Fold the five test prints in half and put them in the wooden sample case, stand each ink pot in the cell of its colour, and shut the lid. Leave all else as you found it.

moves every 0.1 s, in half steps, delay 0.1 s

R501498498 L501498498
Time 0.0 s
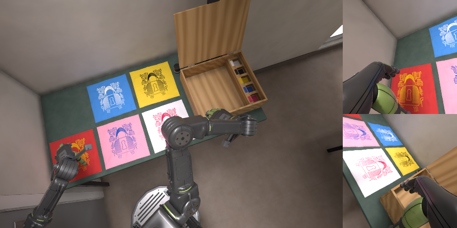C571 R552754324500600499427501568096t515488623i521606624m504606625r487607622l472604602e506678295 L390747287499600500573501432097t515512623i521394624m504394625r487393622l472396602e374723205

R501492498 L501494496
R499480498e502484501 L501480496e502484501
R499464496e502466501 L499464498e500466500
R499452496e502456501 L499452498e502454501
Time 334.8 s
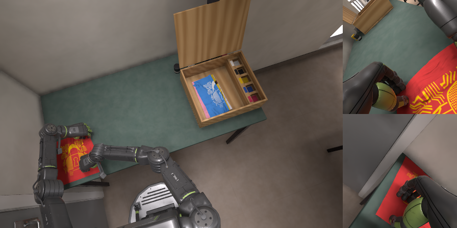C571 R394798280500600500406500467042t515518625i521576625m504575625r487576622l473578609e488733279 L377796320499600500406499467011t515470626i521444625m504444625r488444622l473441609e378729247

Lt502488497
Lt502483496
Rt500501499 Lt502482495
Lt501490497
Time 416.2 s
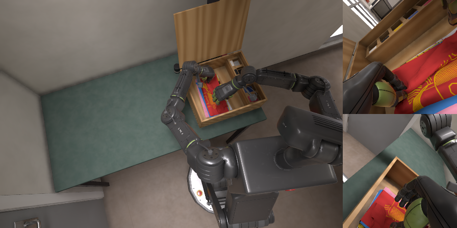C571 R565772363501600500406501467038t508507624i521562625m504557625r488558622l472559609e659724356 L549792403503600501406503467000t517460625i522448626m508450627r487453622l472451609e501738327

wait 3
Lt496501499i498493501m499493500r501493500l499494500
hold
Lm499493500r501493500l499494500
Li500493501m498493500r501493500l499491501
Li500493501m498493500r500493499l499490501
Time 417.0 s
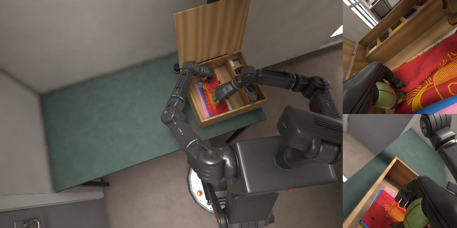C571 R565772363501600500406501467038t508507624i521562625m504557625r488558622l472559609e659724356 L549792403503600501406503467003t514461624i520443627m507444626r488445622l471445609e501738327

Lm498493499r500493499l499490501
Li500493500m498493499r500493499l500490500
Li501493500m499493499r500491500l501490500
Lm499491500r499490501l501490499
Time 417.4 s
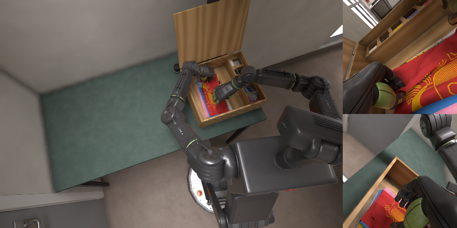C571 R565772363501600500406501467038t508507624i521562625m504557625r488558622l472559609e659724356 L549792403503600501406503467009t513461624i520438627m504436625r488437621l470432610e501738327

Li501493500m500490501r499490501l502492499
Li500493499r499493500
hold
Li500493499r500498500
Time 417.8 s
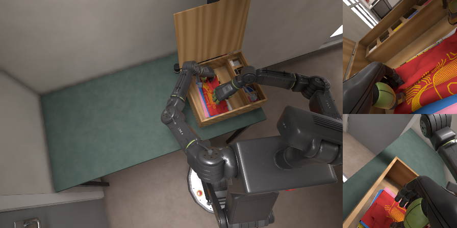C571 R565772363501600500406501467038t508507624i521562625m504557625r488558622l472559609e659724356 L549792403503600501406503467018t513461624i521432626m504426625r487426621l472423609e501738327

Li500494500m500499500
hold
hold
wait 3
Li500486500m500488500r500487500l503498500
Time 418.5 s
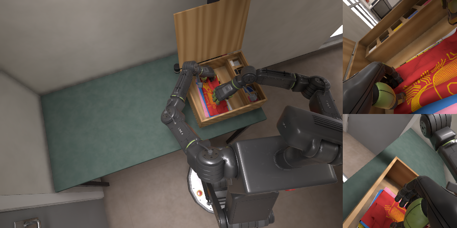C571 R565772363501600500406501467038t508507624i521562625m504557625r488558622l472559609e659724356 L549793403503600501406503467021t513461624i521425626m504425625r488424622l472422609e501738327

Li500485500m500486501r500486501l503495500
Li500485500m500486501r500485500l502495500
Li500491500m500487500r500489499l500495500
Li500493500m500490499r500493499l499495500
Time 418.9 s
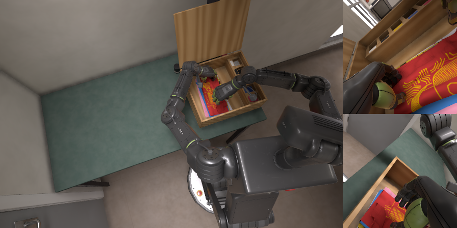C571 R565772363501600500406501467038t508507624i521562625m504557625r488558622l472559609e659724356 L549793403503600501406503467036t513461624i521410626m504412626r487409622l475417609e501738327

Li500494500l499495499
Ll499495499
Lm500498500l499495499
Ll500497500
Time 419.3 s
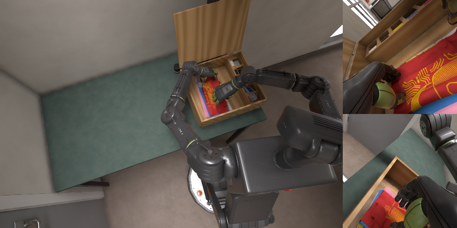C571 R565772363501600500406501467038t508507624i521562625m504557625r488558622l472559609e659724356 L549793403503600501406503467043t513461624i521404626m504404625r487404621l473411608e501738327

Ll500497499
Ll499495498
hold
hold
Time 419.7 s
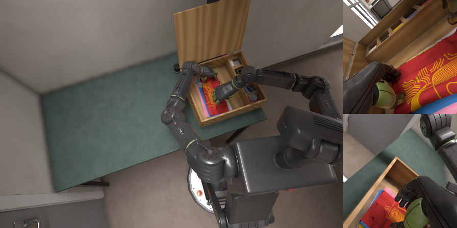C571 R565772363501600500406501467038t508507624i521562625m504557625r488558622l472559609e659724356 L549793403503600501406503467043t513461624i521404626m504403625r487404621l473408608e501738327

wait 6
L502500499
L502502499
hold
hold
hold
L501502496
hold
L501502498
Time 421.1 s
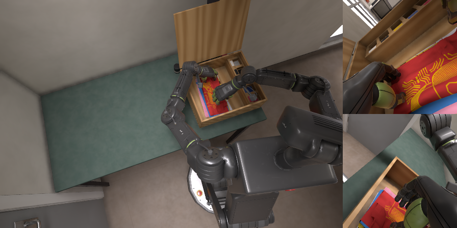C571 R565772363501600500406501467038t508507624i521562625m504557625r488558622l472559609e659724356 L549793403503600501406503467043t513461624i521404626m504403625r487404621l473405607e501739327

L501502498500500500500
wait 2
R501502498501500504500
R501506496
R502512494498498506500
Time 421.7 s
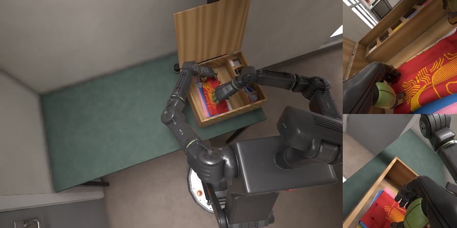C571 R565773363499600500406499467038t508507624i521562625m504557625r488558622l472559609e659724356 L549793403503600501406503467043t513461624i521404626m504403625r487404621l472405607e501739327

R502518492497498510500
R502522492497500511500
R502524492497500511500
R502524492497500511500
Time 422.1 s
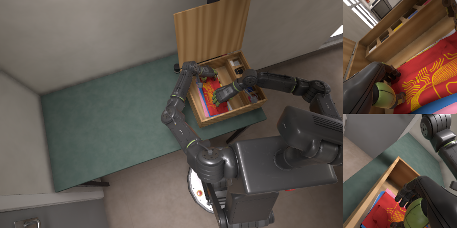C571 R565778361492600498406491466038t508507624i521562625m504557625r488558622l472559609e662730353 L549793403503600501406503467043t513461624i521404626m504403625r487404621l472405607e501739327

R504526495497500511500
R503526497498500508500
R501526498498500506500
R501522498
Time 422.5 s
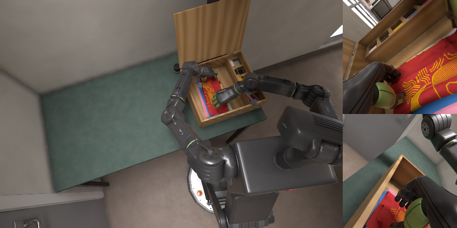C571 R565784361485599496407485466038t508507624i521562625m504557625r488558622l472559609e664735349 L549793403503600501406503467043t513461624i521404626m504403625r487404621l472405607e501739327

R500520500
R501514498
R501510498
hold
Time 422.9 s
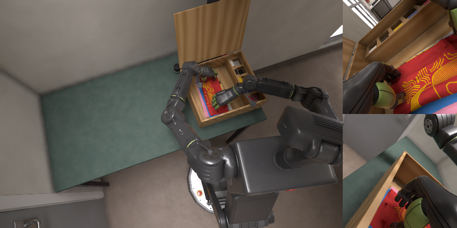C571 R565788361485599496407484466038t508507624i521562625m504557625r488558622l472559609e663736349 L549793403503600501406503467043t513460624i521403626m504403625r487404621l472405607e501739327

hold
hold
R501500498
hold
R501502498
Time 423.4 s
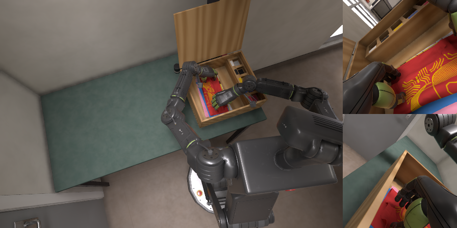C571 R565788361485599496407485466038t508507624i521562625m504557625r488558622l472559609e663737348 L549793403503600501406503467043t513460624i521403626m504403625r487404621l472405607e501739327

R502504499498500499500
R502506499
R500506500
R500506500e497496503
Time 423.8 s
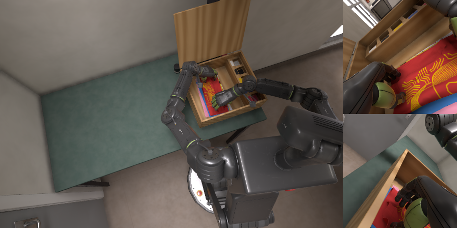C571 R565790361485599495407485467038t508507624i521562625m504557625r488558622l472559609e663737348 L549793403503600501406503467043t513461624i521404626m504403625r487404621l472405607e501739327

R501506498500502500500
R502504499
R502504499
hold
